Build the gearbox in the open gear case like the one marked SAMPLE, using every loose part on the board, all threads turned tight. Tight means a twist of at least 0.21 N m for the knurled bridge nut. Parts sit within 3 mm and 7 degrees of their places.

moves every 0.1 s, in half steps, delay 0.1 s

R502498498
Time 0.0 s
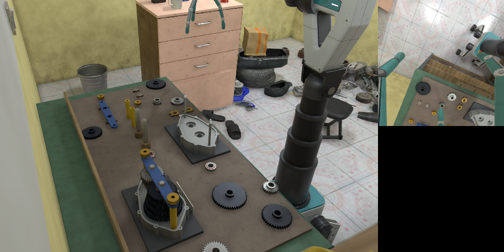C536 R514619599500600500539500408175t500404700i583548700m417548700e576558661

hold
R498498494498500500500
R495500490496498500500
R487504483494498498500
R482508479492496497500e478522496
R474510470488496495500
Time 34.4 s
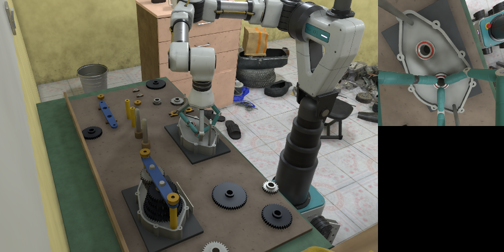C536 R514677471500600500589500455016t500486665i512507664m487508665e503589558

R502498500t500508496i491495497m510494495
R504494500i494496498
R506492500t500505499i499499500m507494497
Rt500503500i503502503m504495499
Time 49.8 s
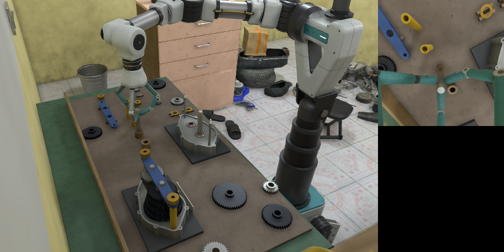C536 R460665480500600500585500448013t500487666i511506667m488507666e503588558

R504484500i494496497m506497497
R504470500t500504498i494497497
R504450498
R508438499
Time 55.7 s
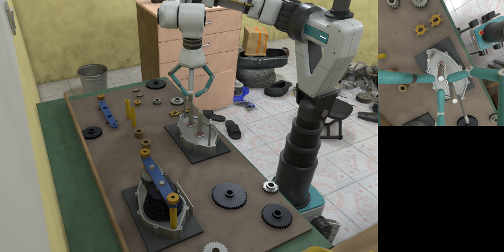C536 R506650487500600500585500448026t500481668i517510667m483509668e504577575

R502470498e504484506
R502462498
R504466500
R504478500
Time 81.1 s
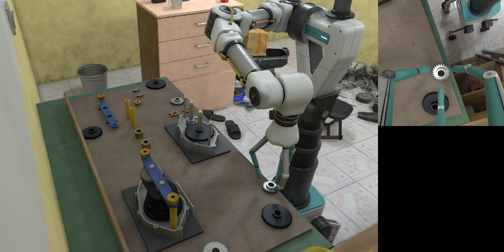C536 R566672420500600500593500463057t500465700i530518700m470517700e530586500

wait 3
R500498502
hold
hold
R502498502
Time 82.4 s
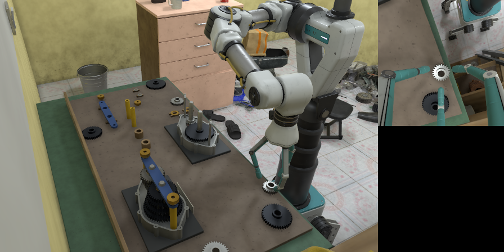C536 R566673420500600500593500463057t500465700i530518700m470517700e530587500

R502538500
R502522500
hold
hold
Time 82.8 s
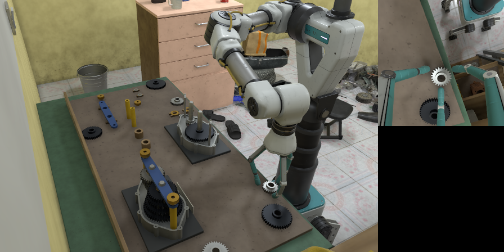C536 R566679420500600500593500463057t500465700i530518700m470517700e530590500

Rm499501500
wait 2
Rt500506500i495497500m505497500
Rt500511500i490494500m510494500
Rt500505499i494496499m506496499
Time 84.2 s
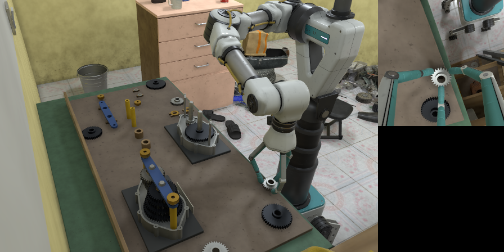C536 R565674421500600500593500463040t500475698i523512699m476515699e528587502

R443420568500506500500
R432416581
R427418587502506500500i473488490
R425418586502506500500
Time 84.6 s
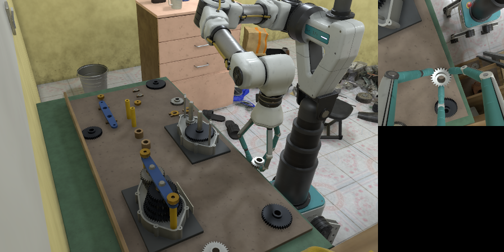C536 R554661434500600499592500460040t500475698i522512699m476515699e519579516

R425418586502508500500
R425418586502508500500
R425418586502508500500
R423426588502508500500
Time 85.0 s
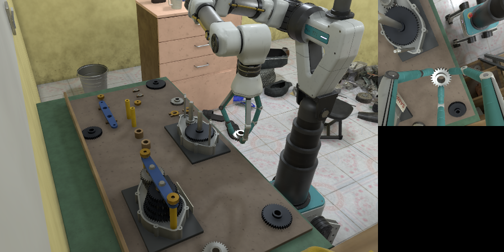C536 R541647448500600500590500456040t500475698i522513698m475514699e512572533

R419440592500508500500
R416458596500508500500
R412476600500508500500
R410488601502508500500e483504611
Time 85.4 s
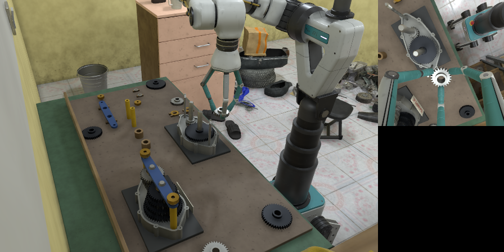C536 R526639464500600499588499452040t500475698i522513698m475514699e507569552

R410496603502508500500e489504614
R416500596i474488491m529483489e494508606
R427504585502506502500
R445512564
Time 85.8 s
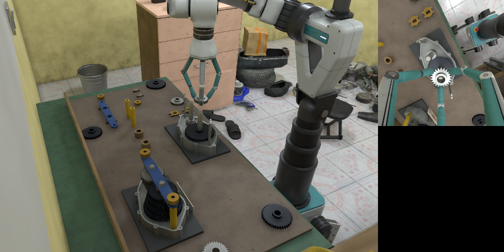C536 R511639481500600499586499449040t500475698i522513698m475514699e506570570

R465518541
R482520521
R493512508
hold
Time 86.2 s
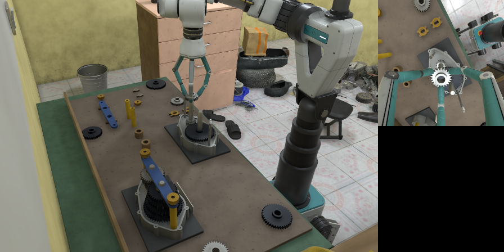C536 R506643487500600500585500448040t500475698i522513698m475514699e505573575

Rt500517496i473489491
hold
hold
hold
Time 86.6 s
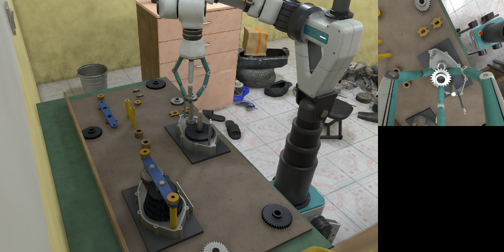C536 R505643487500600500585500448040t500475698i521513698m475514699e505573575

hold
R504498496
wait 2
R504496498
hold
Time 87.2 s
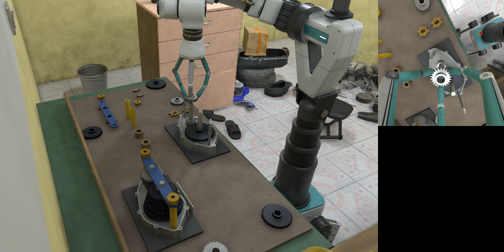C536 R506643487500600500585500448040t500475698i521513698m475514699e505573575

hold
R504508500
R504520502
R504530502
R504536500
R504552498t499517495i474489491m530484488
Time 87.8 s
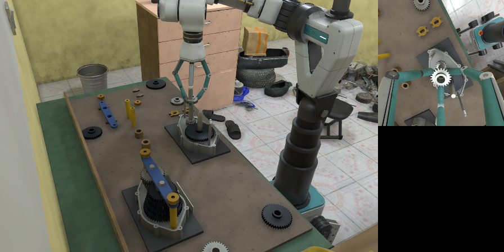C536 R506646487500600500585500448040t500475698i521513698m475514699e505574575

R504566498
R504570498
R504566500
R504550498
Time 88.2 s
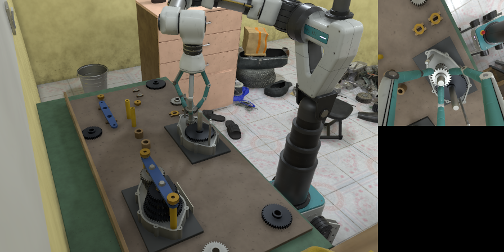C536 R506657487500600500585500448040t500475698i521513698m475514699e504580575

R504534500
R502516498
hold
hold
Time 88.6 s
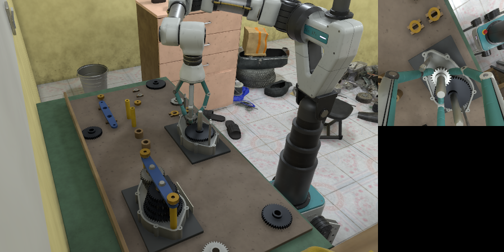C536 R506663487500600500585500448040t500475698i521513698m475514699e503583575

hold
Rt500508498i487495496m516492495
Rt500499500i500500501m500500501
Ri501500500m499500500
Rt500499500i501500500m499501500
Rt500499500i501501500m499501500
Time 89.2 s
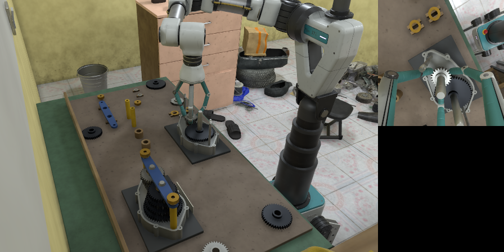C536 R506663487500600500585500448044t500473698i523514699m473515700e503583575

Rt500498500i502501500m498501500
Rt500496500i503502500m497501500
Rt500497500i503502500m498501500
Rt500497501i503501500
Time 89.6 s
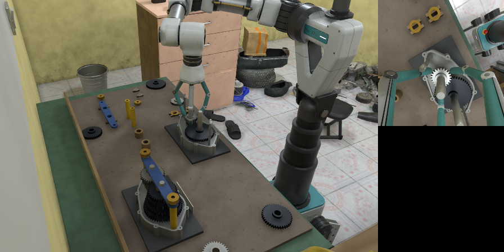C536 R506664487500600500585500448050t500470698i526516699m471517699e503583575

Rt500498501
R504490498t500498501i502500500
R504476498
R504452498
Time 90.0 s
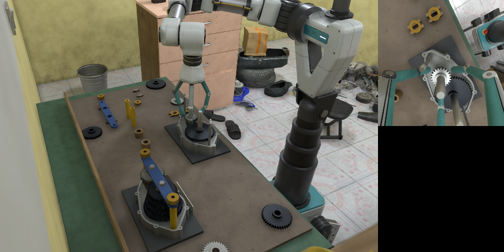C536 R506662487500600500585500448054t500467700i529516699m470517699e503582575

R502424498
R502408500
R502406500
R504422500e510460507
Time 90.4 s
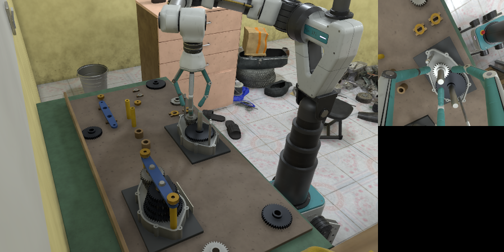C536 R506649487500600500585500448054t500467700i529516699m470517699e504576576

R502442498e508470505
R502462498
R502480498
hold
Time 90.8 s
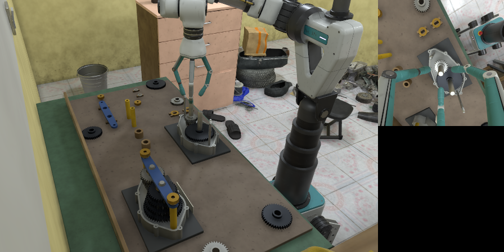C536 R506641487500600500585500448054t500467700i529516699m470517699e506572575

hold
hold
hold
R495494518500498500500t500494500i505503500m496503500
R485488539500496500500t500489500i510506500m491506500
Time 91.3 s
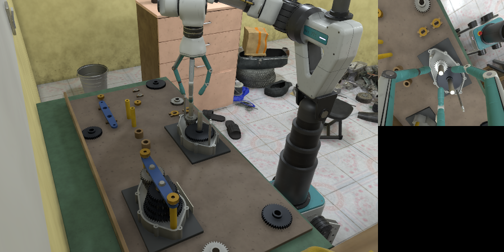C536 R506641487500600500585500448056t500465700i530517699m470517699e506572576

R470486572500492500500t500484500i514508500m487508500
R460488597500488500500t500483500i515509500m485509500
R451496613500484500500t500487500i512507500m488506500
R449504618500482500500m493504500
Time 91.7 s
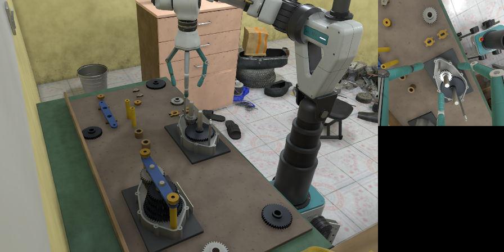C536 R499640502500600500588500453096t500445700i547527699m453527700e507574590

R449520618500480500500
R451534615500480500500e532530601
R451546613502480500500
R453550611502478500500
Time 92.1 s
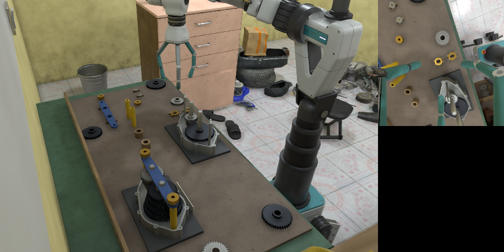C536 R490644522500600499593500464102t500443700i550529699m451529700e512579608

R453552611502478500500
R451552611502478500500
R451550611500480502500
R451552613500480502500
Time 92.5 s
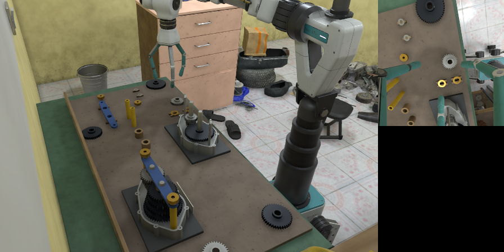C536 R481654541501600500597499476102t500443700i550529699m451529700e519585621

R451552613500480502500
R451552613502480500500
R453550611502480500500
R454550607502482502500e537518543
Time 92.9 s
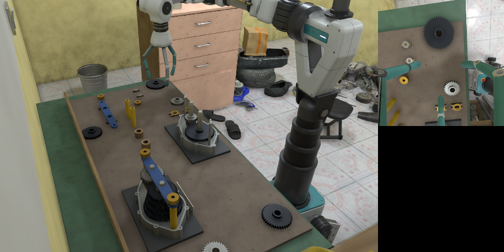C536 R472663560501600500599499488102t500443700i550529699m451529700e526591631

R458544597500484502500e531514535
R463538585500488502500
R473526564500492502500
R482518545502494502500
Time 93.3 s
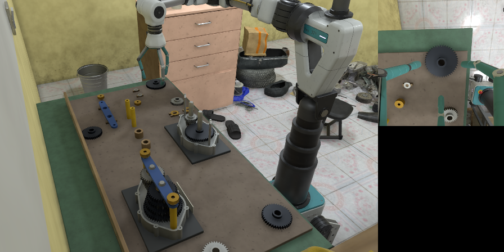C536 R465670575500600499600500496102t500443700i550529699m451529700e531593636

R492508523
hold
hold
R502498498500500500500
hold
